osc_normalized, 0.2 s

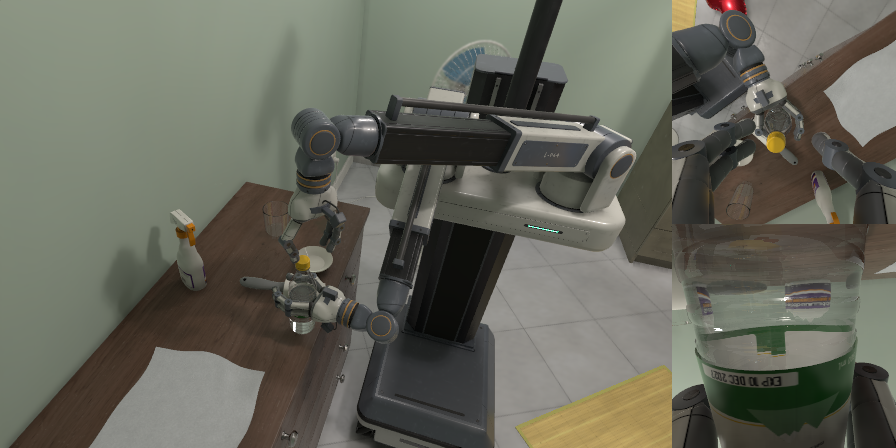R 428 -431 109, -17 -98 -1, 98 -17 0, 40, tips 0 -32 146, 12 26 147, -12 26 147. L 472 -353 286, 0 -1 -100, 79 -61 1, 56, tips 0 37 145, 12 -36 146, -12 -36 146. Camera 1055 -155 832, -76 -20 -62, -29 96 5

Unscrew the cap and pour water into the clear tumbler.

[0.000, 0.000, 0.000, 0.000, 0.000, 0.000, 0.49, 0.000, 0.018, 0.000, 0.000, -0.020, 0.000, 0.000, -0.018, 0.000, -0.081, -0.087, -0.039, 0.001, -0.001, -0.014, 0.11, 0.000, 0.000, 0.000, 0.000, 0.000, 0.000, 0.000, 0.000, 0.000]
